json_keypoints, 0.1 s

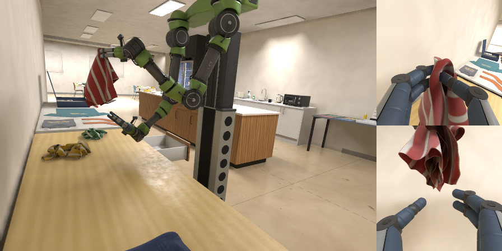R 510 -146 1089, 78 2 63, 3 -100 0, 46, tips 0 -32 145, 12 31 147, -12 31 146. L 556 -127 1409, 63 -77 -11, -78 -63 0, 0, tips 0 7 142, 12 -10 145, -12 -9 145. Base. Camera 784 1032 1309, -54 -81 -21, -84 54 7
{"right": {"points": [416.7, -148.4, 1013.0, 508.8, -112.6, 1088.6, 510.6, -178.4, 1088.9], "thumb": [0.0, -31.7, 145.2], "index": [11.5, 31.1, 146.5], "middle": [-11.5, 31.3, 146.4]}, "left": {"points": [481.2, -34.1, 1421.4, 548.5, -133.1, 1408.6, 564.0, -120.5, 1408.7], "thumb": [0.0, 6.6, 141.7], "index": [11.5, -10.5, 145.5], "middle": [-11.5, -9.5, 144.9]}, "base": [0.0, 0.0, 0.000]}

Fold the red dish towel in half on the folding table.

{"right": {"points": [418.7, -150.6, 1014.5, 509.4, -114.5, 1091.8, 511.5, -180.7, 1091.9], "thumb": [0.0, -31.6, 145.3], "index": [11.5, 30.2, 146.1], "middle": [-11.5, 31.2, 146.5]}, "left": {"points": [481.8, -33.9, 1424.6, 546.5, -134.6, 1411.7, 562.4, -122.4, 1411.8], "thumb": [0.0, -12.1, 131.4], "index": [11.5, 8.0, 136.7], "middle": [-11.5, 7.4, 136.9]}, "base": [-0.1, -0.1, 0.000]}
